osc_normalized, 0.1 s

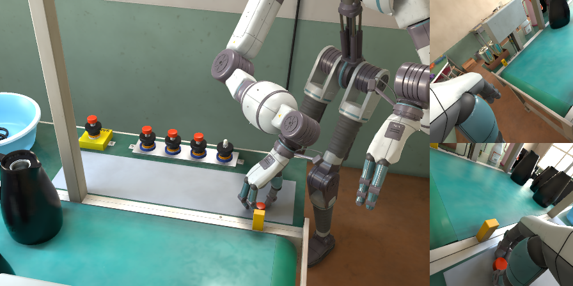R 594 250 21, -1 1 -100, 96 -28 -1, 24, tips 21 35 154, 34 79 154, 9 81 155. L 516 522 250, 0 0 -100, -94 -34 0, 119, tips 21 14 152, 30 -130 154, 6 -130 154. Base. Camera 1368 933 992, -53 -61 -59, -77 64 3

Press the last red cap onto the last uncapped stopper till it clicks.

[-0.006, -0.023, 0.052, 0.000, 0.000, 0.000, 0.86, 0.000, 0.000, 0.000, 0.000, 0.000, 0.000, 0.000, 0.000, 0.000, 0.000, 0.000, 0.000, 0.000, 0.000, 0.000, -1.00, 0.000, 0.000, 0.000, 0.000, 0.000, 0.000, 0.000, 0.000, 0.000, 0.000, 0.000, 0.000]
